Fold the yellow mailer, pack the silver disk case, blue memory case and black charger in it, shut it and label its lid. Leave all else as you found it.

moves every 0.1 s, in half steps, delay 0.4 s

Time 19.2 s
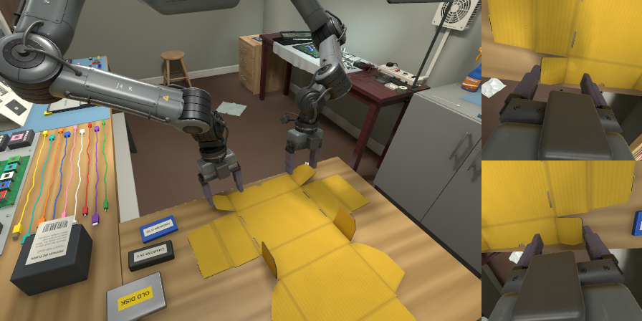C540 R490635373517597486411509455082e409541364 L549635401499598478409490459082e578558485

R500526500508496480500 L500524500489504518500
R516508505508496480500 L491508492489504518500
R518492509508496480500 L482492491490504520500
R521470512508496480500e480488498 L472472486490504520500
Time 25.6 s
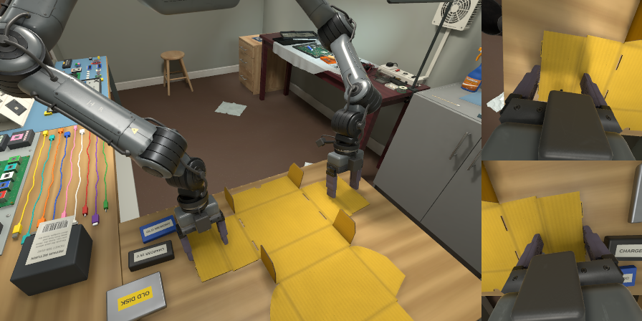C540 R480643338516596475410504456082e404537362 L580643385509596472409496458082e581552477

R537450521511494477500 L461450484489508523500
R539454522514492472500 L459456486488508527500
R538458523516490471500 L461460486487508530500
R538456523514490472500 L459458485486510528500
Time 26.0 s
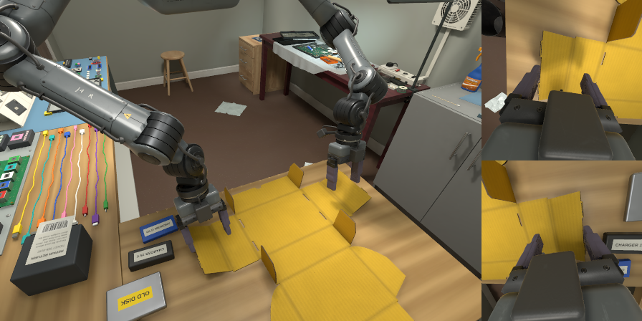C540 R484633339522595478412510454082e401532360 L576633383502595469409489461082e583550479

R541452522512492475500 L456454483489508523500e508494504
R551448527509496482500 L446448478493506515500
R550450527e518488490 L449450480496502508500
R498480501498502505500 L503480501503498497500
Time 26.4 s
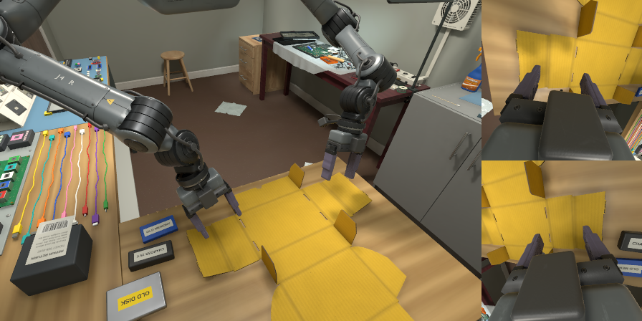C540 R490624343539591488418529451080e396530360 L569624381484591462410471467081e584550481

R438514468493504515500 L562514527507494485500
R416528459490506520500 L584528541510492480500
R424524463489504523500 L573522540508494480491
R456496471489490518500 L528492539497500491500
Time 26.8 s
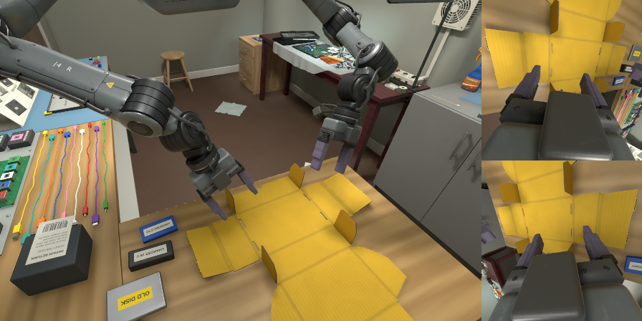C540 R500614348549587493422539450080e395528360 L559614377475587458412461472081e584549479

R490472482492474513500 L474468543484506501484
R513474489495466510500 L436476547479506507500
R528486490495466510500e544482481 L416498550478506510476
R538494489493466511500 L409506548477508508500
